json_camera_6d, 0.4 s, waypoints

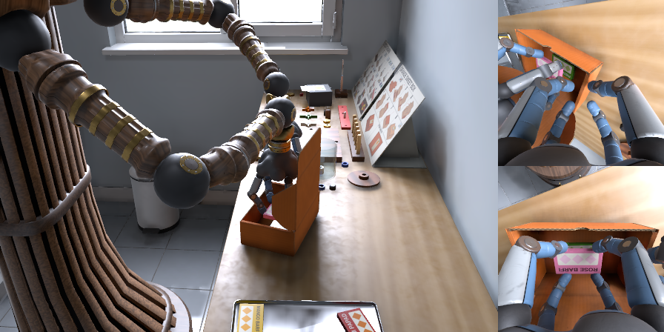R 86 113 1367, 2 89 45, 93 -18 32, 75, tips 0 -48 178, 45 -3 177, -3 46 178, -46 3 177. L 111 26 1469, 9 99 -10, -63 13 77, 44, tips 0 32 179, 31 0 179, 0 -32 179, -31 0 179. Base. Camera 799, -3 -89 -45
{"right": {"position": [0.086, 0.113, 1.367], "rotation": [-0.368, -0.411, 0.834, 0.930, -0.178, 0.322], "gripper": 0.075, "thumb": [0.000, -0.048, 0.178], "index": [0.045, -0.003, 0.177], "middle": [-0.003, 0.046, 0.178], "ring": [-0.046, 0.003, 0.177]}, "left": {"position": [0.111, 0.026, 1.469], "rotation": [-0.774, 0.006, -0.634, -0.628, 0.130, 0.768], "gripper": 0.044, "thumb": [0.000, 0.032, 0.179], "index": [0.031, 0.000, 0.179], "middle": [0.000, -0.032, 0.179], "ring": [-0.031, 0.000, 0.179]}, "base": [0.000, 0.000, 0.000]}

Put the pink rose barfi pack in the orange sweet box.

{"right": {"position": [0.093, 0.148, 1.382], "rotation": [-0.369, -0.412, 0.833, 0.929, -0.192, 0.316], "gripper": 0.060, "thumb": [0.000, -0.036, 0.174], "index": [0.033, 0.011, 0.173], "middle": [0.011, 0.029, 0.171], "ring": [-0.032, -0.010, 0.173]}, "left": {"position": [0.111, 0.026, 1.469], "rotation": [-0.774, 0.005, -0.634, -0.628, 0.130, 0.768], "gripper": 0.044, "thumb": [0.000, 0.032, 0.179], "index": [0.031, 0.000, 0.179], "middle": [0.000, -0.032, 0.178], "ring": [-0.031, 0.000, 0.178]}, "base": [0.000, 0.000, 0.000]}
